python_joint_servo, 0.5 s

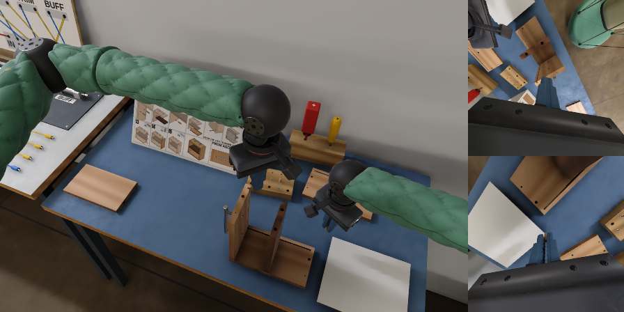R joints 101 54 -122 115 85 -66 91, 685 -287 124, 1 0 -100, 51 86 0, 6. L joints 90 20 -84 116 92 -96 -39, 591 -105 342, 0 0 -100, -71 71 0, 0. Torso joints 750. Base. Camera 181 -216 931, 60 24 -76, 37 -93 0
right.servo_j([1.761, 0.936, -2.137, 2.002, 1.485, -1.144, 1.586])
right.gripper.move(0.006)
left.servo_j([1.573, 0.355, -1.459, 2.024, 1.608, -1.674, -0.686])
left.gripper.move(0.000)
torso.move(0.750)
base.move(0.000, 0.000, 0.000)

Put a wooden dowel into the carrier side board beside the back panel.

right.servo_j([1.667, 0.929, -2.176, 2.086, 1.333, -1.086, 1.731])
right.gripper.move(0.000)
left.servo_j([1.567, 0.356, -1.465, 2.023, 1.600, -1.670, -0.687])
torso.move(0.756)
base.move(0.000, 0.000, -0.001)
